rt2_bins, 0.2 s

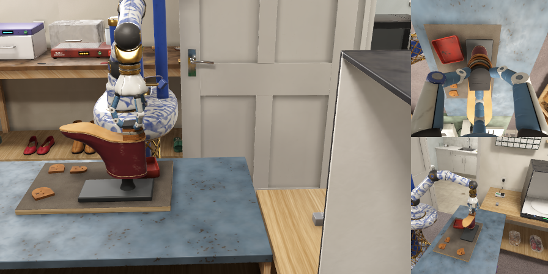R 605 83 246, 0 0 -100, 86 -51 0, 40, tips 0 -25 144, 22 15 145, -29 16 146. Base. Camera 1903 213 721, -93 6 -37, 6 100 0

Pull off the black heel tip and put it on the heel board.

0 128 128 129 128 128 128 210 128 128 128 128 128 128 128 128 128 128 128 128
